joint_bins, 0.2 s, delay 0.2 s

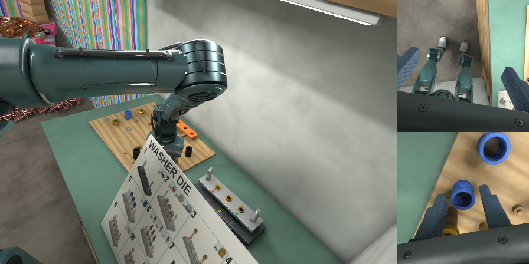R joints 39 96 -87 102 -96 42 33, 245 -529 41, 0 0 -100, 41 91 0, 44. L joints 116 8 -92 75 114 -98 68, 457 -15 438, 0 0 -100, 0 -100 0, 110. Torso joints 486. Base. Camera -308 -421 637, 74 -28 -62, -26 -96 12

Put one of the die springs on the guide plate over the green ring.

128 128 128 128 128 128 128 102 128 128 128 128 128 128 128 255 128 128 128 128
